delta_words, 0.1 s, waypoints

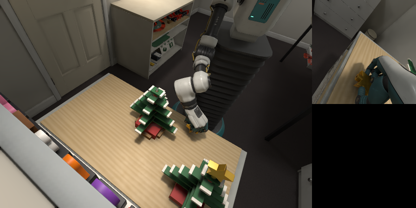R 242 601 370, -2 100 -3, 76 -1 -65, 16, tips 17 24 107, 17 67 108, 7 44 66, -9 40 59, -21 39 53. Base. Camera 637, 8 77 64, 99 -11 0

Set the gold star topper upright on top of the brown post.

R left 27 up 45 away 2 tipnear 14 ccw 2 tipleft 8 close 14t500503498i501494498m500500497r500501498l500500499 B500500500
